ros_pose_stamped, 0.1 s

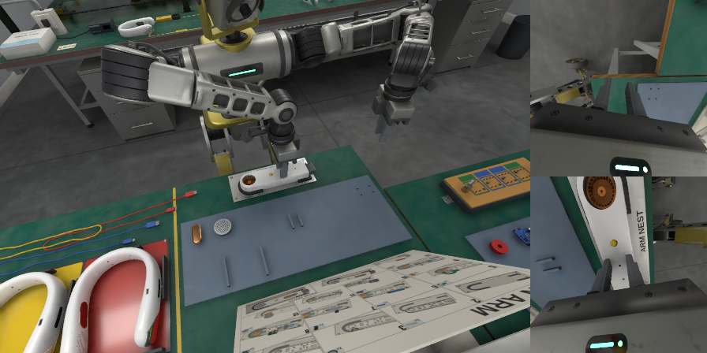R 316 43 796, 0 0 -100, -100 1 0, 26. L 330 332 854, 0 0 -100, 97 -26 0, 26. Base. Camera 754 -96 1325, -62 13 -77, 27 96 -6
right_pose: {position: {x: 0.3155, y: 0.0432, z: 0.7962}, orientation: {x: -0.703, y: 0.712, z: -0.001, w: 0.001}}
right_gripper: {position: 0.0256}
left_pose: {position: {x: 0.3296, y: 0.3321, z: 0.8543}, orientation: {x: 0.794, y: 0.608, z: 0.001, w: 0.000}}
left_gripper: {position: 0.0256}
base: {forward: 0.0000, left: 0.0000, turn_left: 0.000}

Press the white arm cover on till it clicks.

right_pose: {position: {x: 0.3203, y: 0.0334, z: 0.8017}, orientation: {x: -0.703, y: 0.712, z: 0.001, w: -0.001}}
right_gripper: {position: 0.0336}
left_pose: {position: {x: 0.3307, y: 0.3325, z: 0.8543}, orientation: {x: 0.794, y: 0.609, z: 0.000, w: 0.000}}
